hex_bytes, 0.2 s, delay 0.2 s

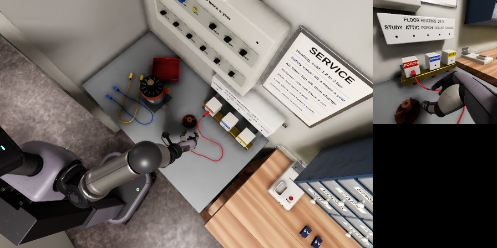R 23 1061 256, 9 64 77, 99 0 -12, 17, tips 13 18 104, 13 61 105, 5 36 62, -8 34 55. Base. Camera 1154, 1 96 27, 100 -1 0

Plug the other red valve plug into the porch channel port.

79479D7EA96A8116DDC8B800800800800800800800800800800800800800800800
